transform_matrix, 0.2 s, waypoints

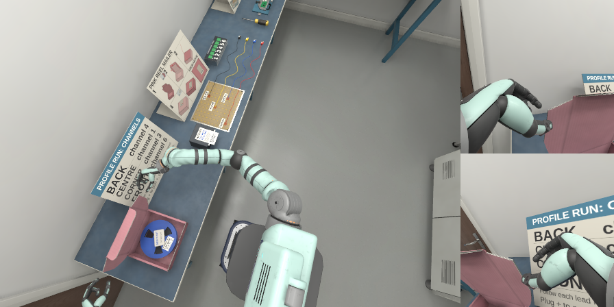R 637 -127 224, 0 91 -42, 100 0 0, 15, tips 13 20 105, 13 59 105, 5 37 63. L 605 243 256, 20 -78 -59, -98 -10 -19, 15, tips 13 -20 104, 13 -58 105, 5 -37 62. Base. Camera 209 -79 1175, 12 -32 -94, -94 -33 0
right matrix: -0.001 1.000 0.000 0.637 0.422 0.000 0.907 -0.127 0.907 0.001 -0.422 0.224; gripper: 0.015; thumb: 0.013 0.020 0.105; index: 0.013 0.059 0.105; middle: 0.005 0.037 0.063
left matrix: -0.090 -0.976 0.200 0.605 -0.616 -0.103 -0.781 0.243 0.783 -0.194 -0.592 0.256; gripper: 0.015; thumb: 0.013 -0.020 0.104; index: 0.013 -0.058 0.105; middle: 0.005 -0.037 0.062
base: 0.000 0.000 0.000

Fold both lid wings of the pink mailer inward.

right matrix: -0.001 1.000 -0.001 0.638 0.420 0.001 0.907 -0.126 0.907 0.001 -0.420 0.224; thumb: 0.013 0.019 0.105; index: 0.012 0.058 0.105
left matrix: -0.053 -0.994 0.100 0.621 -0.522 -0.057 -0.851 0.247 0.851 -0.097 -0.516 0.241; gripper: 0.014; thumb: 0.013 -0.020 0.105; index: 0.014 -0.058 0.105; middle: 0.005 -0.036 0.062
